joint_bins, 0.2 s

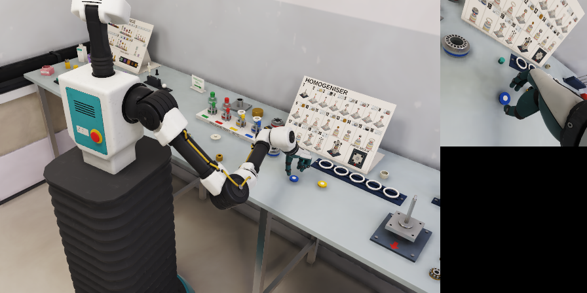R joints 3 44 101 25 -69 33, 462 -483 53, 0 0 -100, 92 -40 0, 44, tips 15 18 125, 24 76 125, 6 76 126, -10 40 66, -21 39 60. Torso joints 391. Base. Camera -822 -894 1017, 72 42 -55, 52 -86 2

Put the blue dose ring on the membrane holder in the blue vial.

129 122 122 123 133 124 116 128 128 128 128 128 128 128 128 128 128 128 128 128 128 128 128 128 128 128
